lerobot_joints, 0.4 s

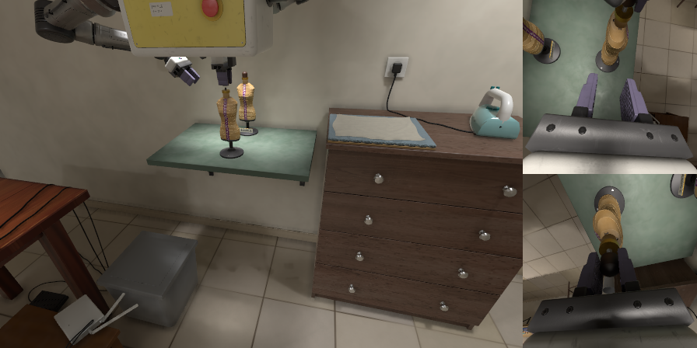R joints 93 -2 -113 106 87 -67 -155, 349 102 1136, 0 0 -100, 99 -11 0, 24. L joints 46 75 -72 124 -73 46 -61, 360 247 1137, 0 -70 -71, -100 1 0, 35. Torso joints 572. Base. Camera -642 -305 1340, 83 23 -51, 25 -97 -3
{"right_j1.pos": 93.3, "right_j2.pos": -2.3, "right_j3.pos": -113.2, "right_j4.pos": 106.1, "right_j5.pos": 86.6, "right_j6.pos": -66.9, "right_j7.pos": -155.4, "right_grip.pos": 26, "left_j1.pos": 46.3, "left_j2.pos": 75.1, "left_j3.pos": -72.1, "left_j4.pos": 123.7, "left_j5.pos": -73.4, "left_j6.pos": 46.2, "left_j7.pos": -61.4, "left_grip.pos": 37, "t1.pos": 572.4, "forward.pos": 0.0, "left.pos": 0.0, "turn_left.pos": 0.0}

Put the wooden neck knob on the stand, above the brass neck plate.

{"right_j1.pos": 92.3, "right_j2.pos": -2.6, "right_j3.pos": -114.0, "right_j4.pos": 105.6, "right_j5.pos": 85.6, "right_j6.pos": -66.4, "right_j7.pos": -155.2, "right_grip.pos": 20, "left_j1.pos": 46.3, "left_j2.pos": 75.1, "left_j3.pos": -72.1, "left_j4.pos": 123.7, "left_j5.pos": -73.4, "left_j6.pos": 46.2, "left_j7.pos": -61.4, "left_grip.pos": 37, "t1.pos": 572.4, "forward.pos": 0.0, "left.pos": -0.1, "turn_left.pos": 0.0}
